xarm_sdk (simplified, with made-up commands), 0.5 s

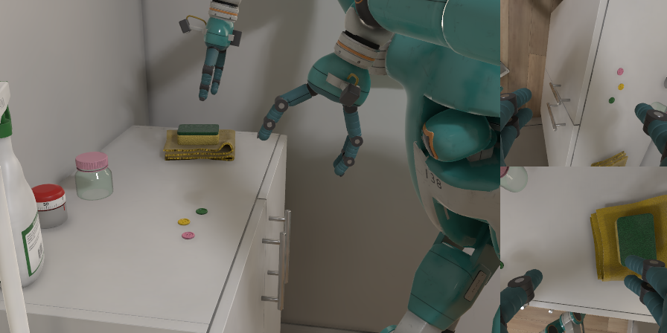R 324 -492 167, 23 -6 -97, -61 -78 -10, 87, tips 0 -53 145, 12 51 147, -12 52 147. L 384 -112 160, 29 -28 -91, 74 -53 40, 110, tips 0 64 146, 12 -62 147, -12 -63 147. Camera 895 457 429, -54 -75 -37, -81 58 1
right.set_servo_cartesian([324.2, -491.8, 166.6, -174.2, -12.5, -39.3])
right.set_gripper_position(588)
right.move_thumb(0.0, -52.9, 145.5)
right.move_index(11.5, 51.4, 146.7)
right.move_middle(-11.5, 51.6, 146.7)
left.set_servo_cartesian([383.5, -112.4, 160.2, 156.3, 3.2, 52.9])
left.set_gripper_position(739)
left.move_thumb(0.0, 64.1, 145.8)
left.move_index(11.5, -62.3, 146.7)
left.move_middle(-11.5, -63.1, 146.5)

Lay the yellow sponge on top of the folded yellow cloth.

finish()
